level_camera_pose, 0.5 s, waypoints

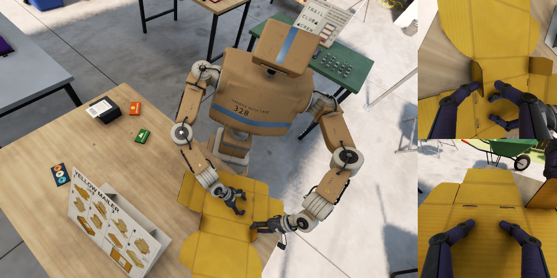R 313 936 218, 74 66 -15, -20 0 -98, 44, tips 0 -31 146, 0 30 146. L 337 871 102, -47 88 -3, -87 -45 18, 26, tips 0 21 146, 0 -22 147. Base. Camera 952, 12 84 53, 99 -15 0
R578734304574566485480500402044t500500500i500500500 L584718275453588497413455518026t500500500i500500500 B500500500

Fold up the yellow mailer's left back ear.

R578737305572567485480500402054t500503500i500513503 L569728278453588497413454518022i500503499 B500501500
